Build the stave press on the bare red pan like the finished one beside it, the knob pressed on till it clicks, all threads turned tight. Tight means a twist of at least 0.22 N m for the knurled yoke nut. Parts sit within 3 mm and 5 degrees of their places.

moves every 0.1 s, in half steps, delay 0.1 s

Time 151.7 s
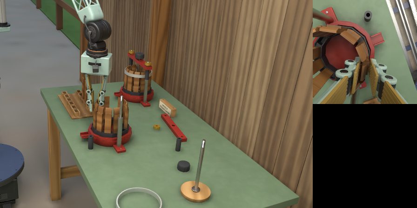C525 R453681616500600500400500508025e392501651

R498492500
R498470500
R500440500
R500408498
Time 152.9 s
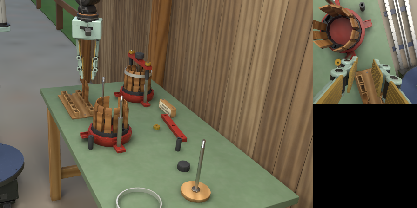C525 R437649638502600499400502493034e372469672

R464510622504478504500
R474508622504478504500
R482510625504478504500
R486510627504478502500
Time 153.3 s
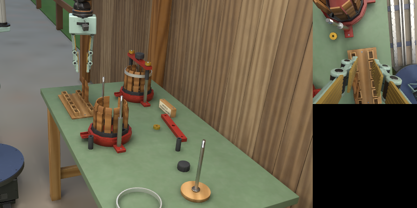C525 R431650660501600498402501479034e371465683

R486512627504478502500
R486516625504480502500
R487530615504480502500
R489562587504484502500
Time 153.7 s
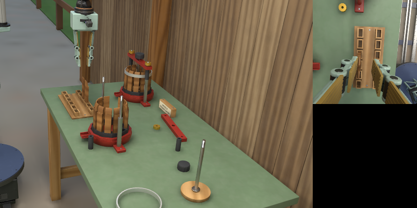C525 R428652687501600498407500464034e374463699

R495584556506490500500
R498580526
R497554508
R498526502
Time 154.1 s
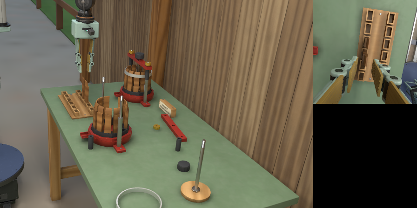C525 R426668700500600499410499457034e386474706

R500508500
hold
R500502500500500500500
hold
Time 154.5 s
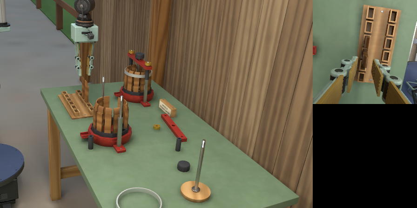C525 R426670700500600500410500457034e387474705

hold
R500518500
R500538500
R502558500
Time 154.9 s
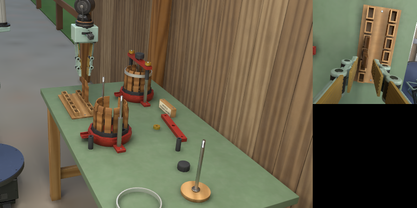C525 R426673700500600500410500457034e390477705

R500564500
R500556500
R498540500500500500466
R498520500
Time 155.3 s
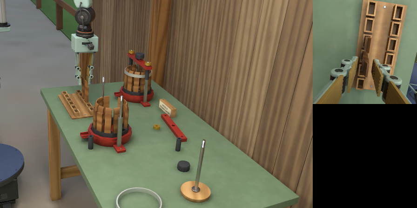C525 R426685700499600500410499457034e398487704

hold
hold
hold
hold
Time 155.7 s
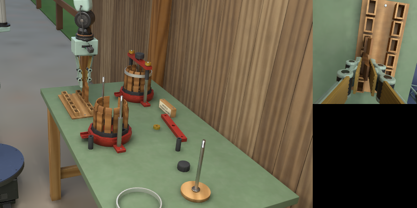C525 R426687700500600500410500457013e399487703

R500494500
R500472500
R500444500
R500410500
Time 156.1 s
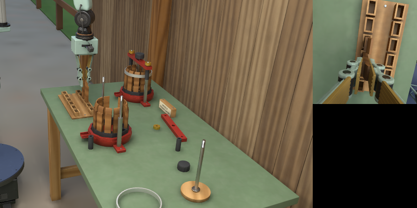C525 R426683700500600500410500457013e395482704

R502388500500500500500
R500374500
R502372498
R511376493500496502500
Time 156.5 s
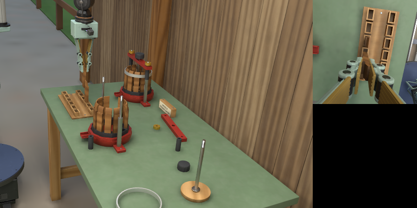C525 R426658700501600500410501457013e375463707

R528386482500488502500
R557418460502476504500
R587454439502464504500
R601484420500458502500
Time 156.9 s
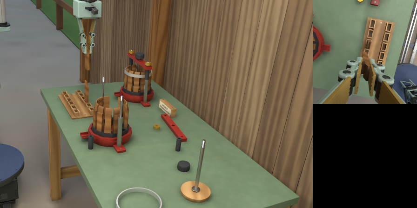C525 R434637694500600500416500445013e367458704

R595494411498456498500
R582496400498454494500
R571496389496452494500
R560496382496452496500
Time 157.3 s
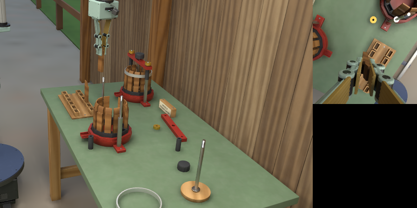C525 R452635678498600502435500424013e374464695

R552498380496454496500
R550498378496454498500
R548502377496454498500
R545524387496458498500
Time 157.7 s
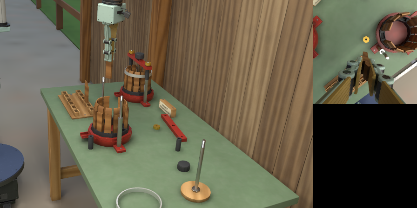C525 R463633653499600502466501406013e380472681

R538556403496464498500
R525592438496478496500
R510620473496490496500
R502628494494496496500
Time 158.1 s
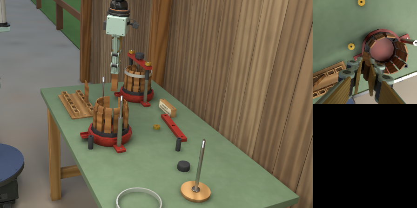C525 R471644633498600502491502400013e388486669

R500622500
R498598500
R500568500
R500534502
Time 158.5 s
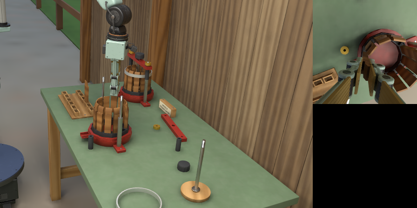C525 R472668632499600500492500400013e397499665

hold
hold
hold
R498504500
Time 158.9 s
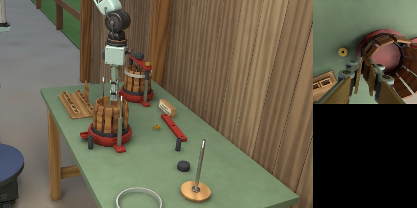C525 R472673632500600500492500400013e398501664

R496506500498500496500
R494508500497500490500
R494506502497500490500
R496506502
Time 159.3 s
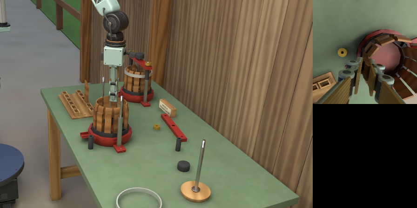C525 R471674632505600498492499400013e397499665

R498508500
R498508500
R498502500
R496502500
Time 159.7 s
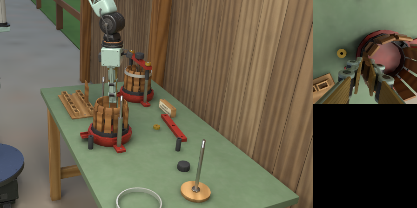C525 R470675632506600498492499400013e397499664

R496504500
R500508500
R502512500502500504500
R504518500502500506500
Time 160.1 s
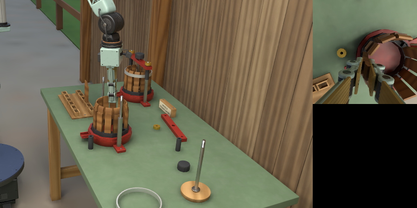C525 R470675632506600498492499400013e397500664

R506522500500500506500
R500500500500500498500
hold
hold
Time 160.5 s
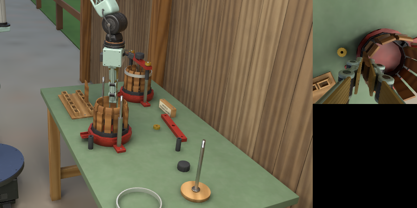C525 R470675632503600499492499400013e398500664

R502502500500500500500
hold
hold
R500496500
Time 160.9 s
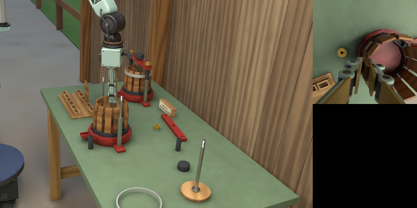C525 R470675632504600499492499400013e397500664

R500490500
R506482498500500504500
R508480499499500508500
R508490499
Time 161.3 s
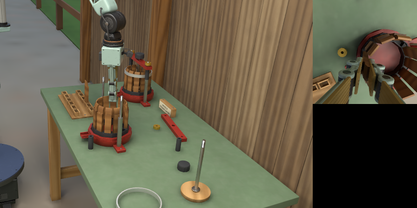C525 R470673632504600499492499400013e397499664

R502504500
R500506500500500500500
R500504500
hold
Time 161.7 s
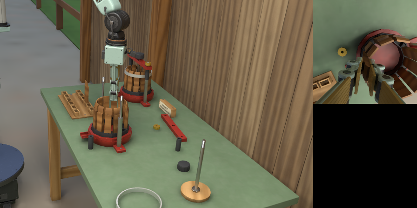C525 R471673632501600499492499400013e398501665

hold
R500502500500500502500
R502506500500500506500
R504510500501500510500
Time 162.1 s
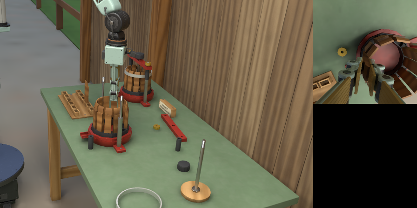C525 R471673632500600499492499400013e399501665

R504510500501500508500
R502510500
R502508500
R502506500
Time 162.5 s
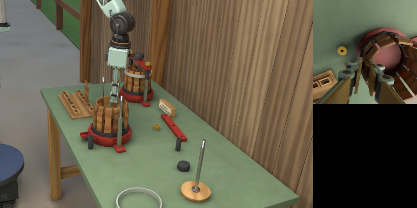C525 R472675632495600500492499400013e402505665

R504502498
R506500498
R506504498
R502508500498500494500
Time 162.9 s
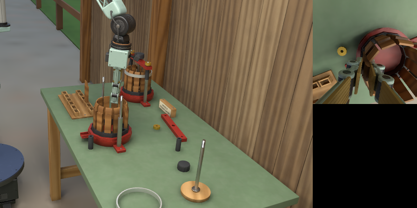C525 R473676632494600500492499400013e402507664

R498510500499500492500
R496508500499500492500
R496508500500500494500
hold
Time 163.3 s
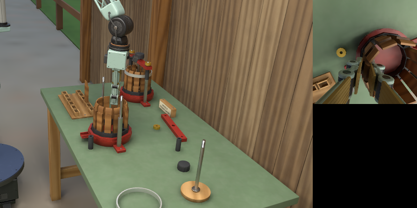C525 R472678632498600499492499400013e401506664

hold
hold
hold
R496510500500500496500
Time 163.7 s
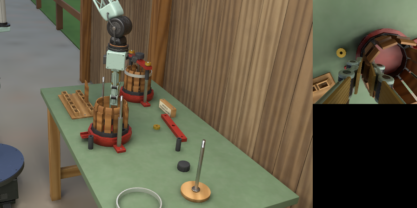C525 R472678632498600499492499400013e401506664

R492518499500500496512
hold
R498504500
hold
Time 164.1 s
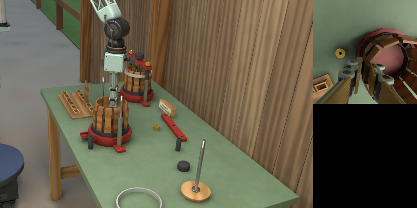C525 R471681632500600500492500400019e401506663

hold
hold
R500496500
R500476500
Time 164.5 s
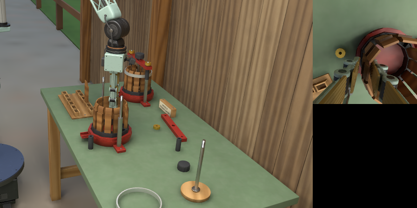C525 R471680632500600500492500400025e401506663

R500448500
R500412502
R500388502
R498376502
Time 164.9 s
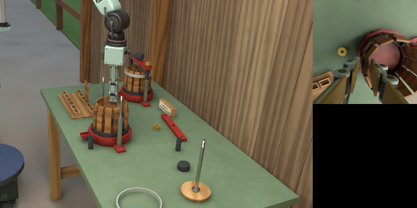C525 R471667632501600499492499400025e394495666

R493380507500504502509
R475406536500520502500
R454440569502536502500
R438480591502546502500
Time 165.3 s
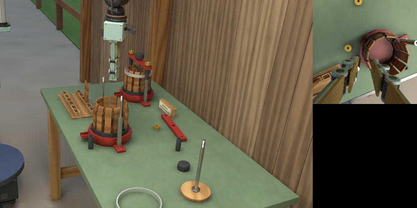C525 R467644637501600499482499402034e384479674

R430510599502552502500
R429524603502554502500
R430524603504554502500
R430524603504554502500
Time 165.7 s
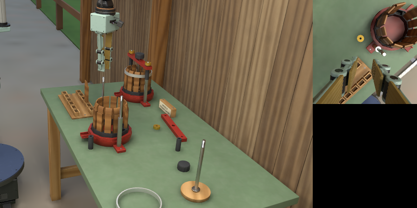C525 R455645656502600498451499413034e380472683

R428526602504552504500
R430530601504552504500
R434538595504550502500
R448566574504538502500
